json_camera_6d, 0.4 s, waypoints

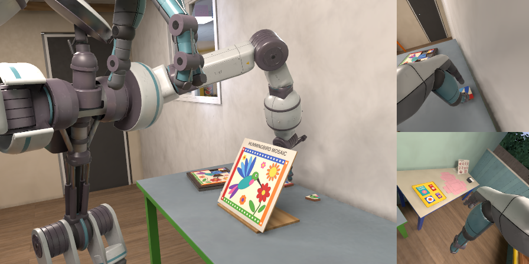R -61 -71 410, 7 98 16, 75 6 -66, 119, tips 21 -14 152, 30 130 154, 6 130 155. L 421 210 1586, 36 88 30, 43 12 -89, 16, tips 21 -32 153, 23 -84 154, 9 -54 93. Base. Camera 538, -6 -99 -16
{"right": {"position": [-0.061, -0.071, 0.410], "rotation": [0.661, -0.165, 0.732, 0.748, 0.057, -0.662], "gripper": 0.119, "thumb": [0.021, -0.014, 0.152], "index": [0.030, 0.130, 0.154], "middle": [0.006, 0.130, 0.155]}, "left": {"position": [0.421, 0.210, 1.586], "rotation": [0.824, -0.454, 0.339, 0.434, 0.119, -0.893], "gripper": 0.016, "thumb": [0.021, -0.032, 0.153], "index": [0.023, -0.084, 0.154], "middle": [0.009, -0.054, 0.093]}, "base": [0.000, 0.000, 0.000]}

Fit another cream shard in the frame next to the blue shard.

{"right": {"position": [-0.061, -0.071, 0.410], "rotation": [0.661, -0.165, 0.732, 0.748, 0.057, -0.662], "gripper": 0.119, "thumb": [0.021, -0.014, 0.152], "index": [0.030, 0.130, 0.154], "middle": [0.006, 0.130, 0.155]}, "left": {"position": [0.419, 0.231, 1.589], "rotation": [0.834, -0.445, 0.326, 0.417, 0.122, -0.901], "gripper": 0.017, "thumb": [0.021, -0.032, 0.153], "index": [0.022, -0.084, 0.155], "middle": [0.009, -0.054, 0.093]}, "base": [0.000, 0.000, 0.000]}
